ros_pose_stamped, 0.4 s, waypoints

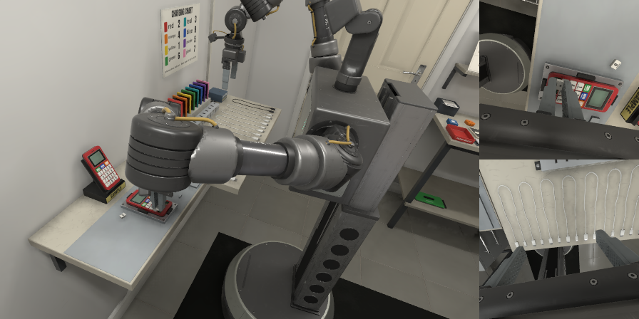R 421 -179 277, 0 0 -100, 0 -100 0, 110. L 482 290 51, 1 0 -100, 100 -9 1, 11. Base. Camera 208 790 645, 10 -80 -59, -97 -22 14
right_pose: {position: {x: 0.4214, y: -0.1789, z: 0.2767}, orientation: {x: -1.000, y: 0.000, z: 0.000, w: 0.000}}
right_gripper: {position: 0.1100}
left_pose: {position: {x: 0.4816, y: 0.2904, z: 0.0505}, orientation: {x: 0.738, y: 0.675, z: 0.003, w: 0.002}}
left_gripper: {position: 0.0108}
base: {forward: 0.0000, left: 0.0000, turn_left: 0.000}

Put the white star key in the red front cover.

right_pose: {position: {x: 0.4212, y: -0.1782, z: 0.2765}, orientation: {x: -1.000, y: 0.000, z: 0.000, w: 0.000}}
left_pose: {position: {x: 0.4785, y: 0.2874, z: 0.0462}, orientation: {x: 0.740, y: 0.673, z: -0.001, w: 0.001}}
left_gripper: {position: 0.0088}
base: {forward: 0.0001, left: 0.0000, turn_left: 0.000}
